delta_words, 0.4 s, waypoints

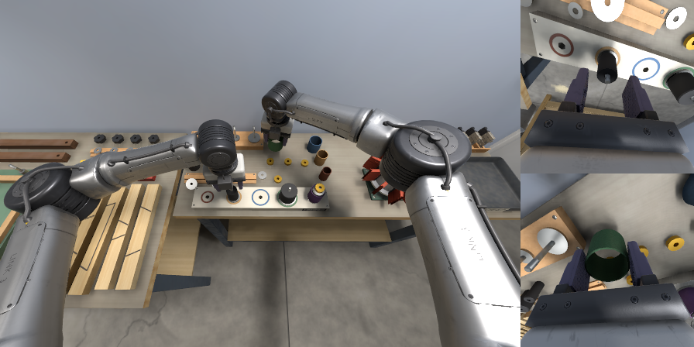R 56 513 429, 3 100 9, 96 0 -26, 53. L -87 475 236, 0 100 0, 99 0 11, 50. Base. Head 0 61. Camera 1450, 0 87 49, 100 0 0

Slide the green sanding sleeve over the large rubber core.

R right 22 up 64 near 138 tipaway 0 close 3 L left 22 down 59 away 70 ccw 27 open 10 B500500500
